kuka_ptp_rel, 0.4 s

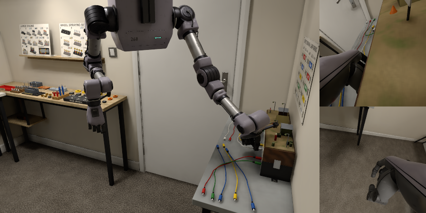R joints -52 2 136 0 -76 0, 87 -283 137, -49 -4 -87, 87 1 -49, 10, tips 15 29 108, 22 64 109, 5 44 74, -11 40 66, -27 38 60. L joints 32 5 32 -14 -89 167, 448 412 30, 18 14 -97, 95 -28 13, 0, tips 12 -40 108, 21 -53 111, 5 -45 63, -12 -43 56, -28 -40 51. Torso joints 792. Base. Camera 1173 -399 646, -86 36 -35, 39 92 -3

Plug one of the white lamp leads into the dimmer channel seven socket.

R: PTP_REL {A1 -0.06, A2 0.06, A3 0.01, A4 0.02, A5 0.03, A6 0.04}
R: GRIP(10.0)
L: PTP_REL {A1 0.10, A2 0.07, A3 0.30, A4 0.04, A5 -0.38, A6 -0.17}
